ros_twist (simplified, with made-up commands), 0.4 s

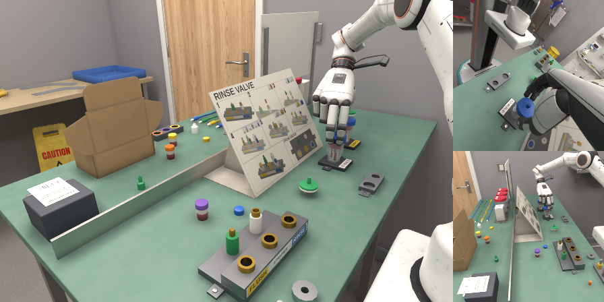R 437 -411 101, 0 0 -100, -23 97 0, 58, tips 21 28 176, 34 107 178, 9 107 178, -15 60 79, -32 60 72. Base. Camera 129 447 452, 60 -68 -42, -76 -65 -3

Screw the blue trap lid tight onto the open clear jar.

twist: {linear: {x: -0.001, y: 0.001, z: -0.001}, angular: {x: 0.02, y: -0.01, z: 1.67}}
gripper: {position: 0.067}
thumb: {thumb_x: 0.000, thumb_y: -0.004, thumb_z: 0.000}
index: {index_x: 0.000, index_y: 0.000, index_z: 0.000}
middle: {middle_x: 0.000, middle_y: 0.000, middle_z: 0.000}
ring: {ring_x: 0.000, ring_y: -0.006, ring_z: 0.025}
little: {little_x: 0.002, little_y: -0.006, little_z: 0.013}
cmd_vel: {linear: {x: 0.000, y: 0.000}, angular: {z: 0.000}}
